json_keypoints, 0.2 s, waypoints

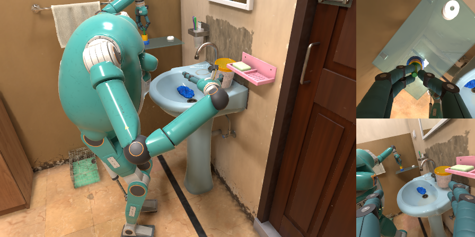R 387 -102 1023, -13 99 -7, 97 11 -21, 126, tips 0 -75 146, 12 74 147, -12 74 147. L 49 732 1036, 5 13 -99, 88 -48 -2, 4, tips 0 12 145, 12 -9 146, -12 -8 146. Base. Camera 310 -1084 1434, -3 85 -53, 100 1 -4
{"right": {"points": [402.4, -220.7, 1031.5, 316.3, -109.9, 1038.4, 458.2, -94.1, 1007.7], "thumb": [0.0, -74.9, 145.6], "index": [11.5, 73.6, 146.7], "middle": [-11.5, 73.6, 146.7]}, "left": {"points": [43.7, 716.9, 1155.4, 59.4, 726.5, 1036.2, 38.8, 737.9, 1036.7], "thumb": [0.0, 12.1, 145.2], "index": [11.5, -9.2, 146.3], "middle": [-11.5, -7.9, 146.4]}, "base": [0.0, 0.0, 0.000]}

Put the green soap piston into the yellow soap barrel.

{"right": {"points": [402.3, -220.7, 1031.8, 316.2, -109.9, 1038.7, 458.2, -94.0, 1007.9]}, "left": {"points": [43.7, 716.9, 1138.4, 58.9, 726.8, 1019.2, 39.2, 737.7, 1019.7], "thumb": [0.0, 11.6, 144.3], "index": [11.5, -9.3, 145.8], "middle": [-11.5, -7.3, 146.0]}}
